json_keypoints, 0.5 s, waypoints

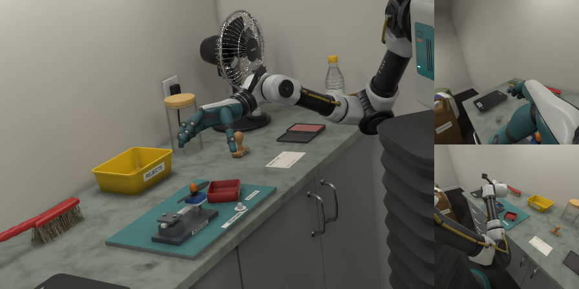R 507 -221 226, 37 71 -59, 92 -22 32, 96, tips 15 -12 123, 21 106 124, 4 106 125, -13 107 122, -28 104 102. Base. Camera 709 1344 742, -13 -94 -31, -97 18 -14
{"arm": {"points": [462.4, -306.8, 297.1, 453.7, -208.4, 207.6, 560.8, -233.8, 244.5], "thumb": [15.0, -12.0, 123.1], "index": [21.1, 105.6, 124.2], "middle": [3.9, 106.3, 125.3], "ring": [-12.5, 106.7, 121.6], "little": [-28.1, 104.4, 102.2]}, "base": [0.0, 0.0, 0.000]}

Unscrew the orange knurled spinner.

{"arm": {"points": [436.1, -302.0, 282.2, 469.3, -256.7, 161.4, 557.2, -271.3, 235.7]}, "base": [0.2, 0.0, 0.001]}
